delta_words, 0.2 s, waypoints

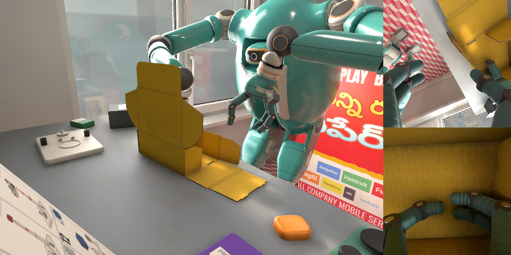R -60 344 759, -12 99 -11, -70 -1 71, 9, tips 0 -13 127, 12 12 130, -12 15 127. L 151 225 693, -27 94 22, -96 -23 -17, 70, tips 0 44 144, 12 -43 145, -12 -43 145. Base. Camera 344, 0 32 95, 100 0 0

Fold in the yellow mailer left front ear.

R down 9 away 2 tipaway 0 close 2t500501501i500499500m500500503 L right 23 down 11 away 12 tipaway 11 ccw 5 tipright 2t500500500i500500500m500500500 B500500500
